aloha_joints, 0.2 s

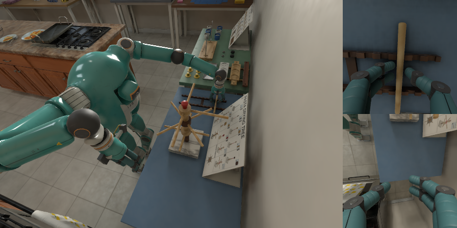R joints 133 108 -102 116 109 -92 33, 367 -400 380, 18 1 -98, 98 0 18, 34, tips 0 -26 146, 12 25 146, -12 25 147. L joints 73 39 -62 42 -102 77 16, 605 305 24, 0 -1 -100, 100 1 0, 18, tips 0 18 146, 12 -17 147, -12 -17 147. Torso joints 478. Base. Camera 624 -547 902, -27 58 -77, 95 30 -10
[1.266, 0.687, -1.086, 0.726, -1.775, 1.350, 0.271, 0.14, 0.000, 0.018, 0.146, 0.012, -0.017, 0.147, -0.012, -0.017, 0.147, 2.316, 1.893, -1.786, 2.028, 1.897, -1.599, 0.572, 0.27, 0.000, -0.026, 0.146, 0.012, 0.025, 0.146, -0.012, 0.025, 0.147, 0.478, 0.000, 0.000, 0.000]

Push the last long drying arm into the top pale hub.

[1.266, 0.687, -1.086, 0.727, -1.775, 1.350, 0.271, 0.09, 0.000, 0.013, 0.146, 0.012, -0.012, 0.147, -0.012, -0.012, 0.147, 2.316, 1.893, -1.786, 2.028, 1.897, -1.598, 0.572, 0.26, 0.000, -0.026, 0.146, 0.012, 0.024, 0.146, -0.012, 0.024, 0.147, 0.478, 0.000, 0.000, 0.000]
